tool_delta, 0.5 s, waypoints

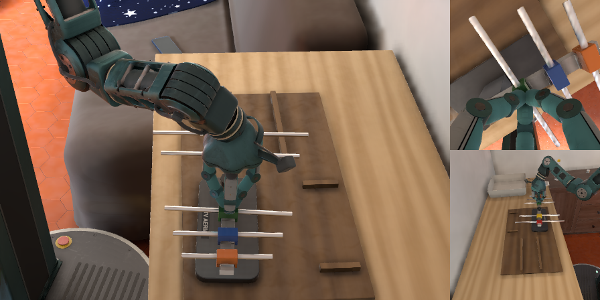R 26 773 714, -1 100 -8, -88 -5 -47, 0, tips 0 -7 153, 7 4 154, -8 4 153. Camera 916, 2 68 73, 100 -2 0

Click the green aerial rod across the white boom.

R499499518500500500501t500511494i486492491m512493492
